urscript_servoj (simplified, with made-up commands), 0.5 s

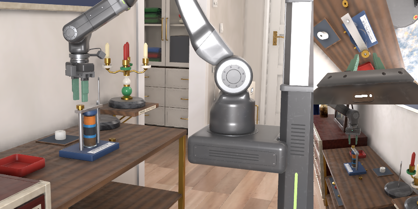R joints -17 39 82 0 58 130, 590 92 214, 0 0 -100, -92 39 0, 42. Torso joints 438. Base. Camera -297 1435 476, 40 -90 -18, -91 -41 0
servoj([-0.3033, 0.6782, 1.4387, -0.0049, 1.0049, 2.2768])
rq_move(158)
set_torso([0.438])
set_base([0.000, 0.000, 0.0000])

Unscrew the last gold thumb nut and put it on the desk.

servoj([-0.3027, 0.7059, 1.4484, -0.0066, 0.9691, 2.2759])
